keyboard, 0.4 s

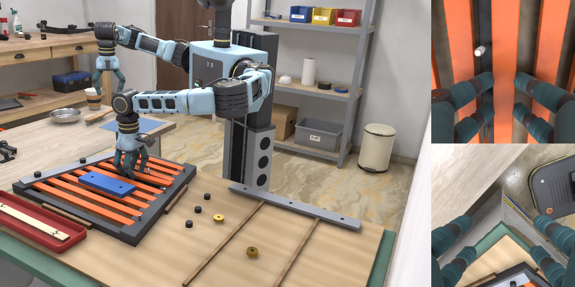R -391 389 1452, 0 100 0, 97 0 26, 60, tips 19 -38 131, 19 38 131, -19 37 131, -19 -38 131. L -234 540 1067, 3 100 -2, -50 0 -87, 16, tips 18 17 130, 19 -15 130, -19 -15 131, -19 17 131. Base. Camera 587, 2 38 93, 100 -4 0

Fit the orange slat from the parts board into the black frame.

L> a2 w1 x15
